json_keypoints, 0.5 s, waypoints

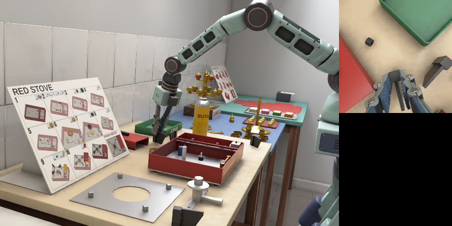R 691 11 881, 24 -13 -96, -49 -87 -1, 18. Base. Camera 110 1331 1236, 37 -91 -19, -92 -39 8
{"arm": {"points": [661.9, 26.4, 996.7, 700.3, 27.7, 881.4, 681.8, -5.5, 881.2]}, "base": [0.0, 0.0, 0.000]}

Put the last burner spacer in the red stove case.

{"arm": {"points": [661.9, 26.0, 987.3, 698.0, 23.2, 872.0, 684.3, -1.5, 871.8]}, "base": [0.0, 0.1, 0.000]}
